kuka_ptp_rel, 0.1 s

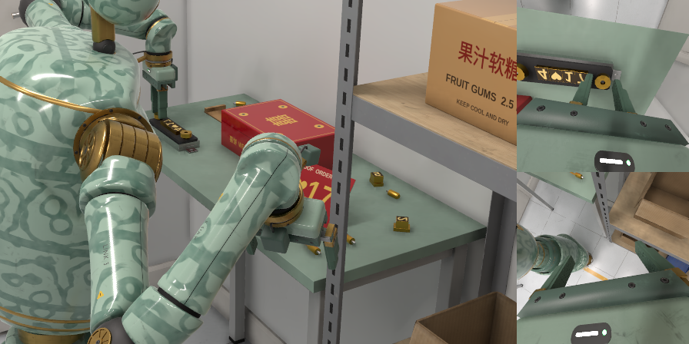R joints -9 57 65 134 -123 137 -75, 324 -387 980, 32 43 -84, 80 -60 0, 110. L joints 71 107 -72 100 -109 89 156, 331 606 848, -1 0 -100, -14 99 0, 37. Torso joints 210. Base. Camera -57 -1398 1581, 28 87 -40, 95 -30 2

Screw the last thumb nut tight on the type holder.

L: GRIP(4.0)
